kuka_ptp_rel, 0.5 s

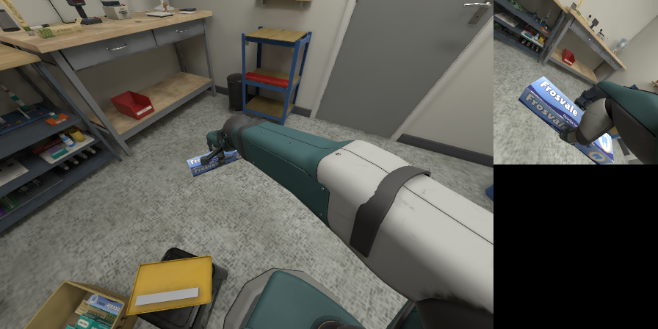R joints -67 8 102 26 2, 268 532 719, 3 13 -99, 42 90 13, 41, tips 16 17 124, 21 73 125, 4 73 126. Torso joints 179. Base. Head 35 49. Camera 3 219 1129, 54 38 -75, 58 -81 0

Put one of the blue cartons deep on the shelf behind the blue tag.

PTP_REL {A1 -0.11, A2 0.08, A3 -0.03, A4 -0.06, A5 0.08}
GRIP(26.2)
SET_base({forward -36.5, left 1.1, turn_left -3.20})
